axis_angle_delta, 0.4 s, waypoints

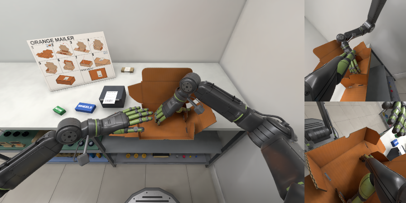R 462 -109 829, 20 -30 -93, -25 90 -34, 96, tips 15 -37 106, 21 130 107, 4 130 108, -13 131 104, -30 124 84. L 355 77 882, 21 -46 -86, -33 79 -51, 29, tips 56 -104 74, 27 -144 96, 4 -153 102, -17 -145 97, -40 -122 85. Base. Head 0 47. Camera 99 1 1337, 68 0 -73, 0 -100 0

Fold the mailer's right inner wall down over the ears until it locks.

right position: 0.0 -0.1 -0.8; rotation: -0.57 0.69 0.46 1.0; thumb: -0.2 0.6 0.5; index: 0.1 0.0 0.1; middle: 0.1 -0.1 0.1; ring: 0.0 0.0 0.0; little: 0.0 0.1 -0.1
left position: 1.0 -0.4 -6.4; rotation: -0.03 0.00 -1.00 1.0; gripper: 3.0; thumb: -0.1 0.0 0.0; index: 0.0 -0.1 -0.1; middle: 0.0 0.1 0.0; ring: -0.1 0.0 0.1; little: 0.0 0.0 0.0
base: 0.0 0.0 0.0
